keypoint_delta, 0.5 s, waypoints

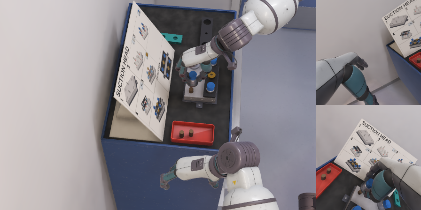R 101 1400 1029, -3 100 1, -99 -3 11, 21, tips 21 37 153, 33 78 155, 8 78 154. L 75 1349 602, 0 100 0, 100 0 -8, 119, tips 22 14 152, 30 -130 154, 6 -130 154. Base. Camera 2489, -1 84 55, 100 2 0

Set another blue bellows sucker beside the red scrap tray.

R519554424485499500515500497t500511498i499494499m500495499 L500500500 B500500500
